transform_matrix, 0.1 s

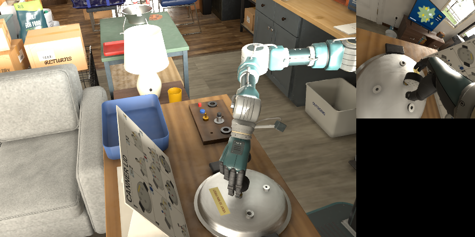R 618 45 100, 0 0 -100, 69 72 0, 72, tips 15 3 124, 24 90 125, 6 90 126, -10 40 66, -21 39 60. Base. Camera 989 662 829, -25 -79 -57, -94 34 -6
matrix: -0.724 0.690 0.002 0.618 0.690 0.724 0.001 0.045 -0.001 0.002 -1.000 0.100; gripper: 0.072; thumb: 0.015 0.003 0.124; index: 0.024 0.090 0.125; middle: 0.006 0.090 0.126; ring: -0.010 0.040 0.066; little: -0.021 0.039 0.060
base: 0.000 0.000 0.000

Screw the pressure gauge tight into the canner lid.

matrix: -0.753 0.658 0.001 0.618 0.658 0.753 0.001 0.045 0.000 0.002 -1.000 0.100; gripper: 0.065; thumb: 0.015 0.007 0.124; index: 0.024 0.086 0.125; middle: 0.006 0.086 0.126; little: -0.021 0.039 0.059
